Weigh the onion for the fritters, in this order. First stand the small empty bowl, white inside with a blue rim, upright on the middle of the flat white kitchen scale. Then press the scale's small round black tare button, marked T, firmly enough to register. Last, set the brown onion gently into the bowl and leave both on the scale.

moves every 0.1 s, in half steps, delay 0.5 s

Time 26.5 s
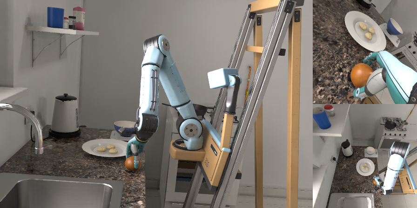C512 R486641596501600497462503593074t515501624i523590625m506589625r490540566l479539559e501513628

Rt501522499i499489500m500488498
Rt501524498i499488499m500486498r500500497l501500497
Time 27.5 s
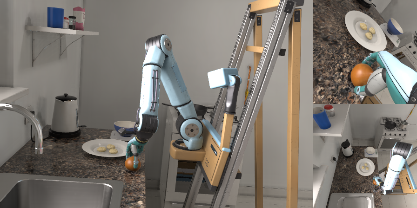C512 R486642596501600497462503593065t515505624i524584625m506586625r490540561l479540555e504511627

R480392577500522500500
R470406594500526500500
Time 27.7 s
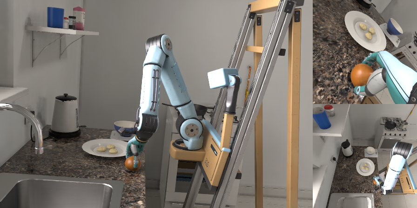C512 R486641596501600497462503593065t515505624i524584625m506586625r491540560l479540554e505511627

R462428610500526500500r500501499l500501499
R455454621500528500500
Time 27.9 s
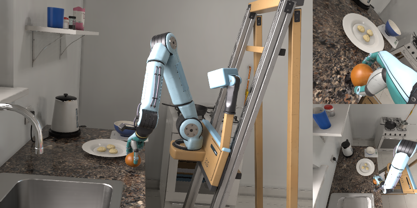C512 R485634599501600497464503593065t515505624i524584625m506586625r491540558l479540552e519505632

R455474629502528500500
R456488634502530500500r500502499
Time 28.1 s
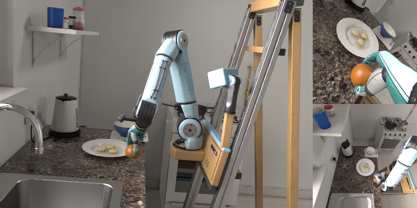C512 R484627602501600497468504595065t515505624i524584625m506586625r490540558l479540552e526503633

R464496637502530500500
R471498639501530502500
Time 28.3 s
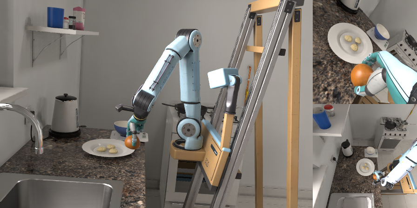C512 R482618609501600496475504597065t515505624i524584625m506586625r490541557l479541552e541500633

R479500641501530502500
R485498642502530500500
